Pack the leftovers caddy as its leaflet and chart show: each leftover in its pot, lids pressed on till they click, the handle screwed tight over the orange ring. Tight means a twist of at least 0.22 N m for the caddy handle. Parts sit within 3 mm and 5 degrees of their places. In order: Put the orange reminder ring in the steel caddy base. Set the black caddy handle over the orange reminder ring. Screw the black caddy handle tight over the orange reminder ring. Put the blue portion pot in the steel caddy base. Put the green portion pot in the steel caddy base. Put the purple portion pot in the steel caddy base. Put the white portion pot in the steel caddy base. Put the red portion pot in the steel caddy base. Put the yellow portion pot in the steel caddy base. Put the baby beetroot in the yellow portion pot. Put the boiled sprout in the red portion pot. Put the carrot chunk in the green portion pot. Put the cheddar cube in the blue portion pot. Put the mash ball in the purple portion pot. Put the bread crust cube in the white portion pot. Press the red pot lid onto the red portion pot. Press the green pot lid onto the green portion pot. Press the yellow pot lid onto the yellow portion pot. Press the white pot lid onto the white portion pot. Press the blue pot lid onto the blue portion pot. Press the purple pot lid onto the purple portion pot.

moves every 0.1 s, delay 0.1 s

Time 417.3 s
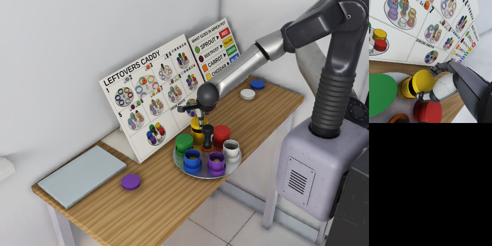C538 R512719530500600500493500600051t512507605i520571605m505570605r491536547e577636519

R499502498
R500500499
hold
hold
hold
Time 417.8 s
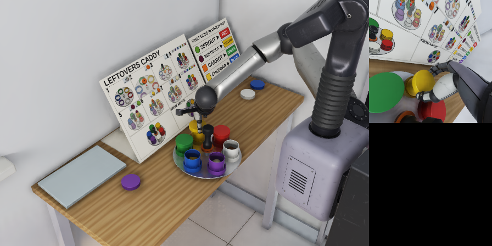C538 R512720529500600500493500600051t512507605i520571605m505570605r491536547e576636519

R502499499
R503499499
R503501499
R501503499
R500505499
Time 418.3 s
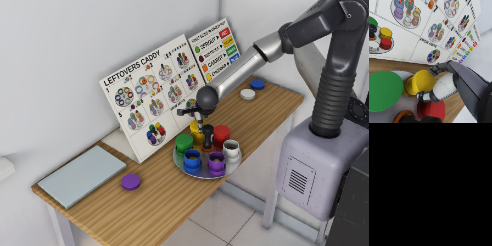C538 R513721529500600500493500600051t512507605i520571605m505570605r491536547e577636520

R500506499
R500506499
R500505499
R500503499
